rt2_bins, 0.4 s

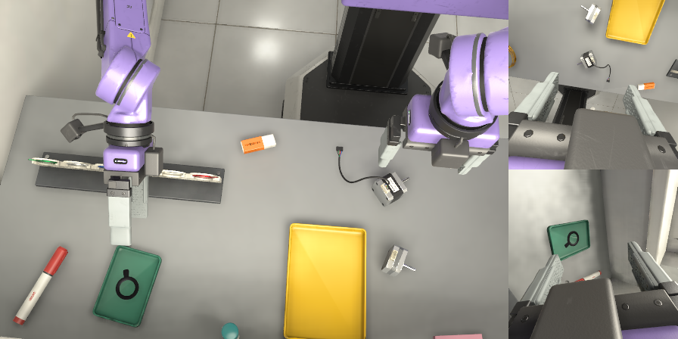R 611 -471 132, 79 3 -61, 61 3 79, 94. L 518 -72 255, 0 0 -100, 0 -100 0, 94. Camera 815 -271 916, -36 -3 -93, -10 100 1

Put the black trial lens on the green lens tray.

0 128 128 128 128 128 128 0 128 128 128 128 128 128 0
